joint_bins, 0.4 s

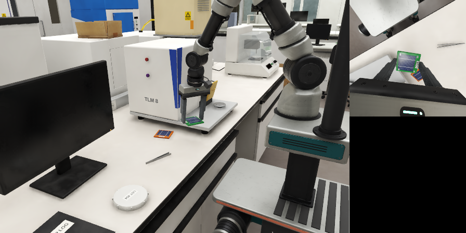R joints -25 27 -21 125 11 23 31, 437 19 120, 11 -8 -99, 58 82 0, 79. Torso joints 240. Camera -70 996 574, 49 -79 -37, -86 -52 -2

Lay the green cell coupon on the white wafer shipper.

71 145 114 109 137 144 203 142 128
